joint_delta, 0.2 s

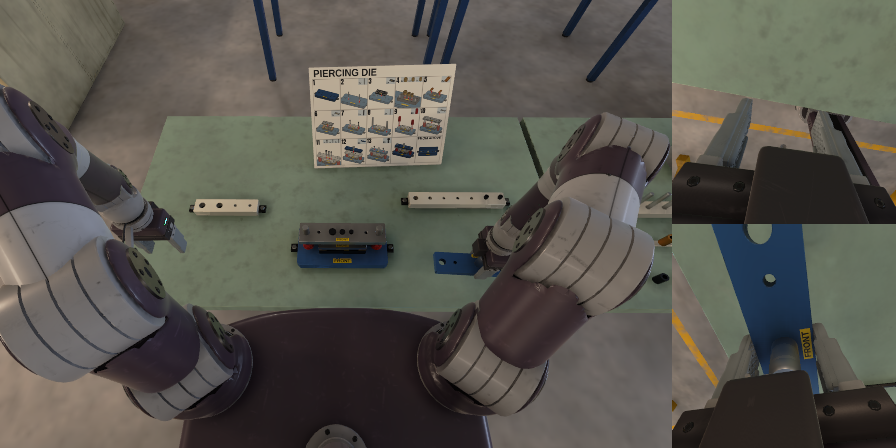R joints 35 37 45 91 3 8 -125, 330 -378 927, 0 1 -100, 100 -7 0, 56. L joints 35 11 48 96 0 26 -35, 331 377 1055, -1 0 -100, 0 -100 0, 63. Torso joints 875. Base. Head -1 61. Camera 9 -4 1733, 48 0 -88, -1 -100 0

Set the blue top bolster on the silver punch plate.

R444468455512470561715490 L501501500500501499498500 B500500500 E500500
